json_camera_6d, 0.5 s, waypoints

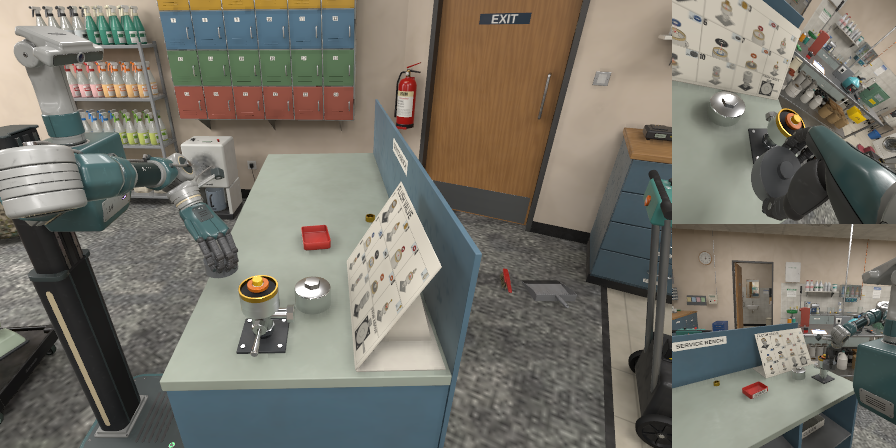R -273 82 889, 2 89 46, 77 28 -58, 69, tips 16 4 125, 21 89 125, 4 89 125, -13 84 121, -28 85 110. Base. Camera 648, -1 -89 -46
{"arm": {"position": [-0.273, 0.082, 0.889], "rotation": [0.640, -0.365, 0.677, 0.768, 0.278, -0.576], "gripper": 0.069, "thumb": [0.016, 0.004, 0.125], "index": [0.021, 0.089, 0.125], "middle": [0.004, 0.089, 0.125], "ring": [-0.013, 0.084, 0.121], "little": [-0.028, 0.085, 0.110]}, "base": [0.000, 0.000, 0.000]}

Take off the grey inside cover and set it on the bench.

{"arm": {"position": [-0.290, 0.164, 0.951], "rotation": [0.632, -0.374, 0.678, 0.774, 0.284, -0.565], "gripper": 0.055, "thumb": [0.017, 0.019, 0.125], "index": [0.021, 0.080, 0.125], "middle": [0.005, 0.085, 0.125], "ring": [-0.013, 0.084, 0.121], "little": [-0.028, 0.085, 0.110]}, "base": [0.000, 0.000, 0.000]}
